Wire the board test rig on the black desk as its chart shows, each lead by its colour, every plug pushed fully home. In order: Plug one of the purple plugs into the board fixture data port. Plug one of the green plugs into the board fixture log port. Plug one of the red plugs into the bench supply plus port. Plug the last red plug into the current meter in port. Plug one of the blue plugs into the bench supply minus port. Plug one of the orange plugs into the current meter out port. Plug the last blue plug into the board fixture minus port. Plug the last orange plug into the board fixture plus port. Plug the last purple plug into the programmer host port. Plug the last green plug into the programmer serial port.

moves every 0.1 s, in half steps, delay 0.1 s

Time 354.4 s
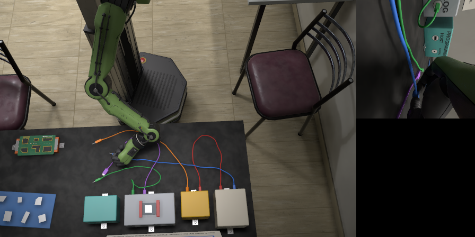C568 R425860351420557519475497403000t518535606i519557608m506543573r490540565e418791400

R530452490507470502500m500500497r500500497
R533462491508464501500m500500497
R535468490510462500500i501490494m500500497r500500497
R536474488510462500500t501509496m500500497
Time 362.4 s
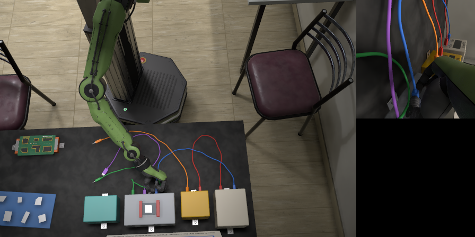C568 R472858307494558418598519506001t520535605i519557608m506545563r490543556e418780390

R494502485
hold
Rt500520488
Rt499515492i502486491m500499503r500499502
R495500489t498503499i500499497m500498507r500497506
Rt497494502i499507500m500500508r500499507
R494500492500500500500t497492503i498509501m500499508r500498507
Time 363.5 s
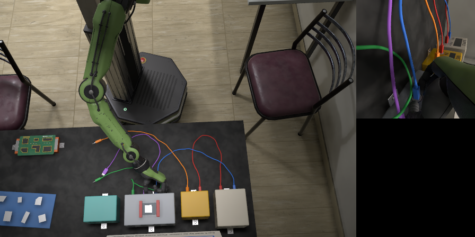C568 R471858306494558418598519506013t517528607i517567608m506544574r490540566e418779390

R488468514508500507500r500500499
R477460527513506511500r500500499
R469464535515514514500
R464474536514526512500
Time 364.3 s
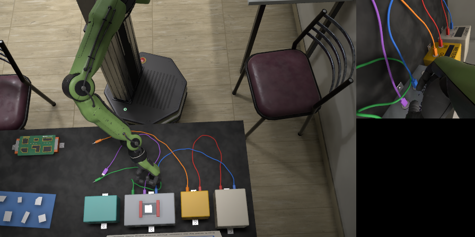C568 R461849316470566431595529487012t518528606i518566608m506544574r490540566e413754380

R457494536500540497500
R456496535499538496500
R456496535498536494500
R453498537495534494500
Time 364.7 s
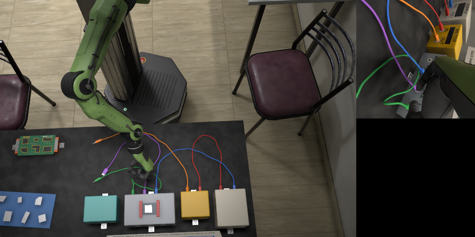C568 R451848323454567442588527461012t518528606i518566608m506544574r490540566e417745376

R450500539490534493500
R447504536485536496500
R447506536484536499500
R450506539486536501500
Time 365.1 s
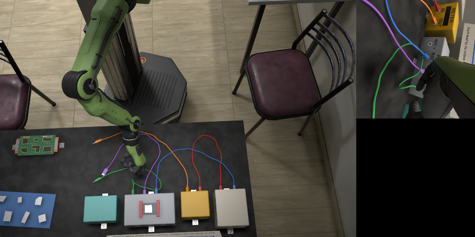C568 R442848331443566451576520438012t518528606i518566608m506544574r490540566e415745377

R451504538487536502500
R446506542490534500500
R442508543493530498500
R447506536497518500500
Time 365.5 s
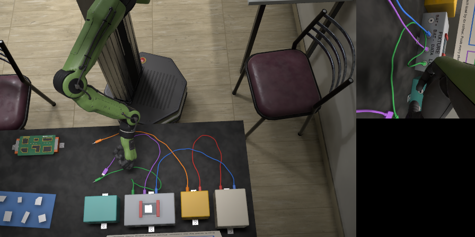C568 R430849340432562461558513420012t518528606i518566608m506544574r490540566e405755384

R463506527
R481502514501502502500
hold
hold
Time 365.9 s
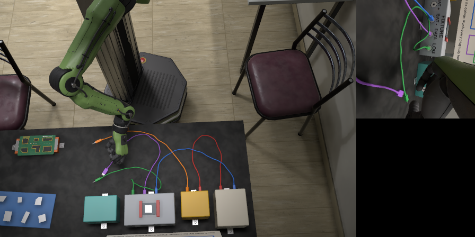C568 R422850345429562466551512415012t518528606i518566608m506544574r490540566e402754385

R500502500
hold
B497500502
B489500510
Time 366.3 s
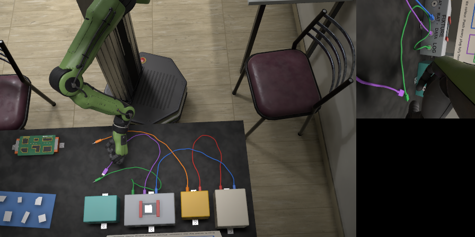C568 R422850345429562467551512415012t518528606i518566608m506544574r490540566e402755385

B477500521
R498498501 B465499532
B455498541
B446498548
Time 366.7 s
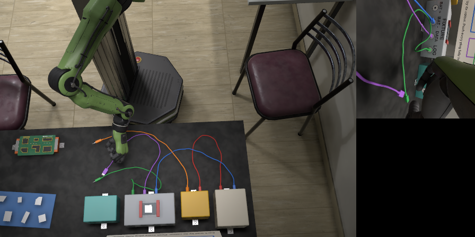C568 R422850347431562462556512418012t518528606i518566608m506544574r490540566e399755386

R500500500 B439497553
R500500500 B434497558
B431496561
B432496559
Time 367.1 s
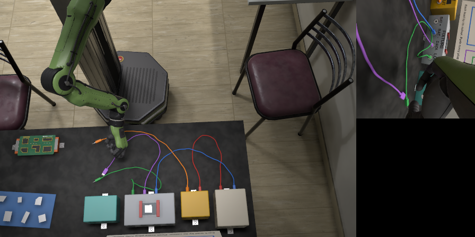C568 R422850350437562453567512427012t518528606i518566608m506544574r490540566e394755386

B435496557
B440497552
B447498546
B456498538
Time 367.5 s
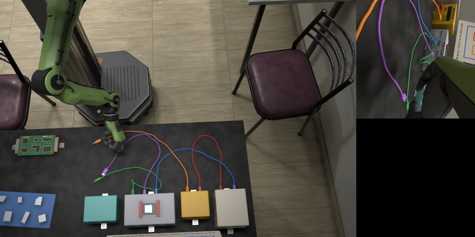C568 R420850355446562443578512439012t518528606i518566608m506544574r490540566e387755384

B467499529
B479499518
R500502500 B491499507
hold
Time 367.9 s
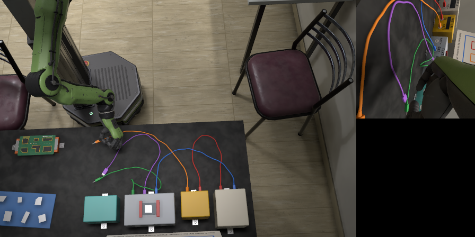C568 R418850356451562438584512446012t518528606i518566608m506544574r490540566e383755383

hold
hold
hold
hold
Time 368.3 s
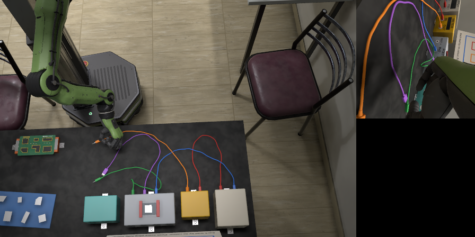C568 R418850356451562438584512446012t518528606i518566608m506544574r490540566e383755383

R491502509499506498500 B500500500
R482502516498514497500
R475500523495522494500
R473498524493526490500
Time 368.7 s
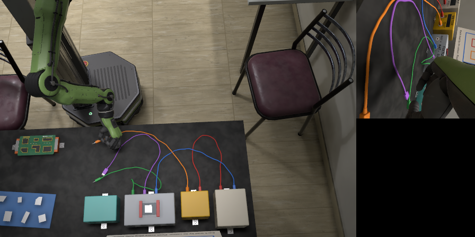C568 R416851358449562440581511443012t518528606i518566608m506544574r490540566e381756384

R473498524492530489500
R475498521490530490500
R475502521490530490500
R477504519491532491500
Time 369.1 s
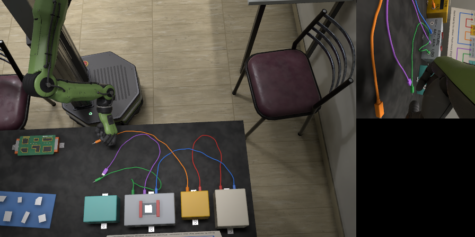C568 R411850363442563448568502427012t518528606i518566608m506544574r490540566e376763387

R480510517492532493500
R483516515494530495500
R488522511498522497500
R493522508500514497500
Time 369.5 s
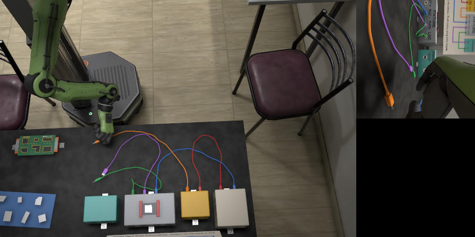C568 R406853367435563458550494414012t518528606i518566608m506544574r490540566e373772392

R497514502
R500506500500502500500
hold
R501500502500500500500
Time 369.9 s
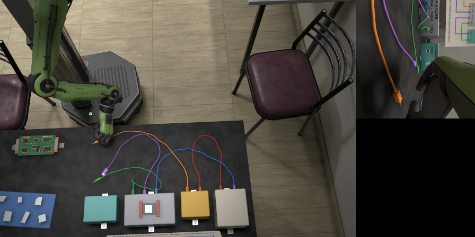C568 R405856368433564462544494411012t518528606i518566608m506544574r490540566e372776395

hold
hold
R496510498502500499500
R495522496506500498500
R496532498508502497500
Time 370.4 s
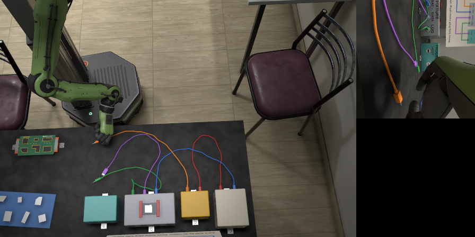C568 R405857368433565463544494410012t518528606i518566608m506544574r490540566e372777395

R499532498508502497500
R500528500506502498500
R500522500506502501500
R500516500
